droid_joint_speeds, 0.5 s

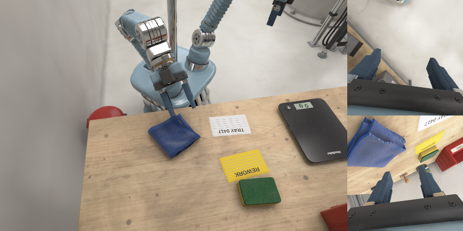R joints 13 -18 -5 80 -21 58 24, 402 -522 1014, 71 -34 -62, 63 70 34, 54. L joints -23 11 2 63 -20 113 18, 425 202 947, 0 0 -100, 0 100 0, 94. Torso joints 252. Camera 593 -801 1477, -35 44 -83, 80 60 -3

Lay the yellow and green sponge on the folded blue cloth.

[0.11, 0.41, -0.35, -0.47, 1.00, 0.02, 1.16, 0.23, 0.00, 0.00, 0.00, 0.00, 0.00, 0.00, 0.00, 0.00, 0.000]
